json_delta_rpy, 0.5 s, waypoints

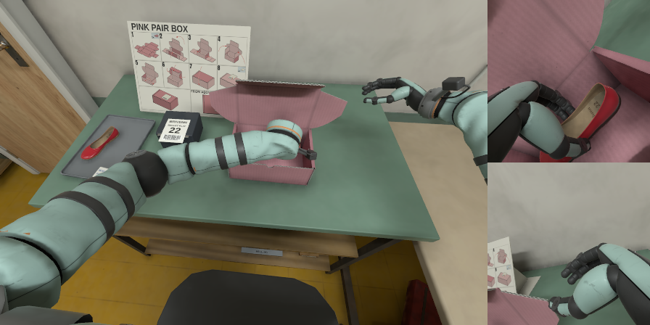R 585 -258 1076, 15 90 -40, 99 -16 0, 30, tips 13 18 104, 18 60 105, 3 61 105. L 538 -55 914, 16 1 -99, -99 1 -16, 35, tips 12 -13 104, 18 -59 105, 4 -62 105. Base. Head 6 50. Camera 111 5 1407, 58 7 -81, 10 -100 -1

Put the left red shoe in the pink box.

{"right": {"position": {"x": -0.2, "y": 0.0, "z": 0.7}, "thumb": {"thumb_x": 0.1, "thumb_y": -0.2, "thumb_z": 0.0}, "index": {"index_x": 0.0, "index_y": -0.3, "index_z": 0.0}, "middle": {"middle_x": 0.1, "middle_y": -0.3, "middle_z": 0.0}}, "left": {"position": {"x": 2.7, "y": -1.0, "z": -45.5}, "rotation": {"roll": -0.4, "pitch": -0.1, "yaw": -0.1}, "grip": 0.25, "thumb": {"thumb_x": 1.2, "thumb_y": -15.6, "thumb_z": -2.8}, "index": {"index_x": -0.9, "index_y": 10.6, "index_z": -2.6}, "middle": {"middle_x": 0.0, "middle_y": 4.4, "middle_z": -1.1}}, "base": {"forward": 0.1, "left": 0.1, "turn_left": 0.0}}
